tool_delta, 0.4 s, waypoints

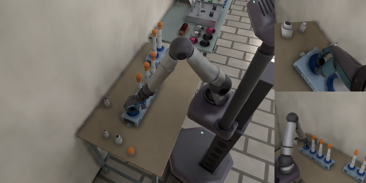R -91 1053 720, 0 100 0, -99 0 11, 36, tips 15 20 124, 24 70 125, 6 71 125, -10 43 56, -22 42 51. Base. Camera 1884, -4 77 64, 100 6 0

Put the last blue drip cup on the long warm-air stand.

R501500486500500500510t500494500i500507500m500506500r500500500l501499500 B500500500
